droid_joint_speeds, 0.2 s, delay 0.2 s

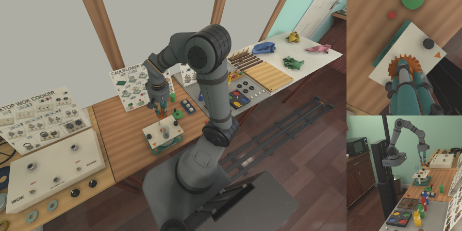R joints 68 -87 18 115 -15 55 14, 417 -42 228, 0 -1 -100, -15 -99 1, 26. Torso joints 875. Base. Head -31 55. Camera 1 132 838, 49 -29 -82, -52 -86 0

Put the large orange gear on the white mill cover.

[0.04, -0.08, 0.22, 0.12, 0.14, -0.42, 0.05, 0.89, 0.000, 0.000, 0.000, 0.00, 0.00, 0.00]
